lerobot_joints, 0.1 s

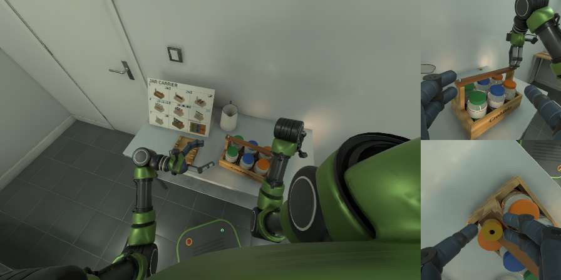R joints 29 -3 140 -32 -106 -147, 335 -429 195, -1 -1 -100, -18 98 0, 31, tips 0 -25 144, 12 23 146, -12 23 146. L joints -12 -1 112 95 -110 25, 396 -87 270, 13 -99 -7, -99 -13 1, 86, tips 0 52 146, 12 -51 147, -12 -51 147. Torso joints 669. Base. Head -17 56. Camera 100 -21 822, 53 -16 -83, -29 -96 0
{"right_j1.pos": 29.4, "right_j2.pos": -3.2, "right_j3.pos": 140.2, "right_j4.pos": -31.6, "right_j5.pos": -106.2, "right_j6.pos": -147.5, "right_grip.pos": 24, "right_thumb_x.pos": 0.0, "right_thumb_y.pos": -24.8, "right_thumb_z.pos": 144.5, "right_index_x.pos": 11.5, "right_index_y.pos": 23.1, "right_index_z.pos": 146.3, "right_middle_x.pos": -11.5, "right_middle_y.pos": 23.1, "right_middle_z.pos": 146.2, "left_j1.pos": -12.3, "left_j2.pos": -0.9, "left_j3.pos": 112.4, "left_j4.pos": 95.0, "left_j5.pos": -109.9, "left_j6.pos": 25.0, "left_grip.pos": 68, "left_thumb_x.pos": 0.0, "left_thumb_y.pos": 52.3, "left_thumb_z.pos": 145.6, "left_index_x.pos": 11.5, "left_index_y.pos": -51.1, "left_index_z.pos": 146.6, "left_middle_x.pos": -11.5, "left_middle_y.pos": -50.8, "left_middle_z.pos": 146.9, "t1.pos": 668.6, "forward.pos": 0.0, "left.pos": 0.0, "turn_left.pos": 0.0, "pan.pos": -16.6, "tilt.pos": 56.1}

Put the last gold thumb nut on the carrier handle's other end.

{"right_j1.pos": 29.3, "right_j2.pos": -3.2, "right_j3.pos": 140.2, "right_j4.pos": -31.6, "right_j5.pos": -106.2, "right_j6.pos": -147.5, "right_grip.pos": 27, "right_thumb_x.pos": 0.0, "right_thumb_y.pos": -26.1, "right_thumb_z.pos": 145.6, "right_index_x.pos": 11.5, "right_index_y.pos": 24.7, "right_index_z.pos": 146.3, "right_middle_x.pos": -11.5, "right_middle_y.pos": 25.2, "right_middle_z.pos": 146.1, "left_j1.pos": -12.3, "left_j2.pos": -0.9, "left_j3.pos": 112.4, "left_j4.pos": 95.0, "left_j5.pos": -109.9, "left_j6.pos": 25.0, "left_grip.pos": 68, "left_thumb_x.pos": 0.0, "left_thumb_y.pos": 52.0, "left_thumb_z.pos": 145.9, "left_index_x.pos": 11.5, "left_index_y.pos": -51.5, "left_index_z.pos": 146.6, "left_middle_x.pos": -11.5, "left_middle_y.pos": -51.1, "left_middle_z.pos": 146.9, "t1.pos": 668.6, "forward.pos": 0.0, "left.pos": 0.0, "turn_left.pos": 0.0, "pan.pos": -16.6, "tilt.pos": 56.1}
